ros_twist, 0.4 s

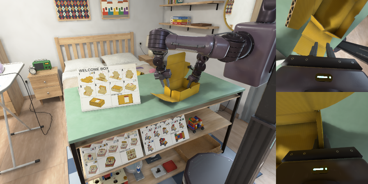R 486 -123 25, 36 2 -93, 5 -100 0, 10. L 449 189 131, -7 -33 -94, -81 -53 25, 28. Base. Camera -313 929 613, 75 -49 -45, -55 -83 -2

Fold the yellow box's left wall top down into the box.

right_twist: {linear: {x: 0.000, y: 0.001, z: 0.000}, angular: {x: 0.00, y: 0.00, z: 0.00}}
right_gripper: {position: 0.008}
left_twist: {linear: {x: -0.005, y: 0.141, z: 0.015}, angular: {x: -0.32, y: 0.53, z: 1.20}}
left_gripper: {position: 0.000}
cmd_vel: {linear: {x: 0.000, y: 0.000}, angular: {z: 0.000}}
